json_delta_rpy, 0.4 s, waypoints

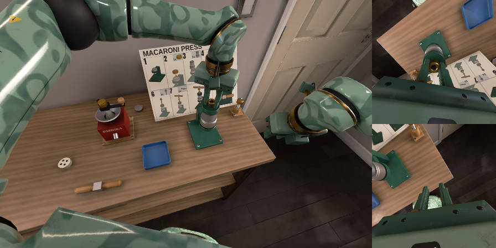R 437 -196 1008, 35 3 -94, 12 -99 2, 26. L 506 2 1041, 0 0 -100, 28 96 0, 24. Base. Camera 135 14 1382, 61 12 -78, 19 -98 0

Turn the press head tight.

{"right": {"position": {"x": 0.6, "y": 0.7, "z": 0.5}}, "left": {"position": {"x": 0.3, "y": 0.9, "z": 1.5}, "rotation": {"roll": 0.0, "pitch": -0.4, "yaw": 0.1}, "grip": 0.35}}
